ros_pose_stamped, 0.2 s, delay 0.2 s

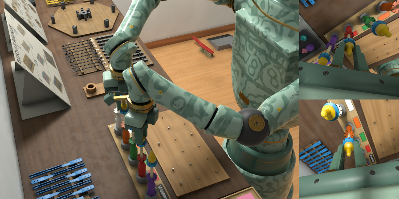R 591 -44 971, 0 0 -100, -97 24 0, 21. L 591 105 972, 0 0 -100, -71 -71 0, 21. Base. Camera 829 732 1706, -29 -69 -66, -92 39 0
right_pose: {position: {x: 0.5908, y: -0.0435, z: 0.9713}, orientation: {x: 0.618, y: -0.786, z: 0.000, w: 0.000}}
right_gripper: {position: 0.0207}
left_pose: {position: {x: 0.5910, y: 0.1048, z: 0.9721}, orientation: {x: 0.924, y: -0.382, z: 0.001, w: 0.001}}
left_gripper: {position: 0.0206}
base: {forward: 0.0000, left: 0.0000, turn_left: 0.000}

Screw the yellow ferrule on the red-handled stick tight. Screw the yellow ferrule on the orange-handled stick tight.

right_pose: {position: {x: 0.5902, y: -0.0438, z: 0.9717}, orientation: {x: 0.285, y: -0.959, z: 0.000, w: 0.000}}
right_gripper: {position: 0.0149}
left_pose: {position: {x: 0.5912, y: 0.1049, z: 0.9719}, orientation: {x: 0.720, y: -0.694, z: 0.001, w: 0.000}}
left_gripper: {position: 0.0150}
base: {forward: 0.0002, left: 0.0000, turn_left: 0.000}
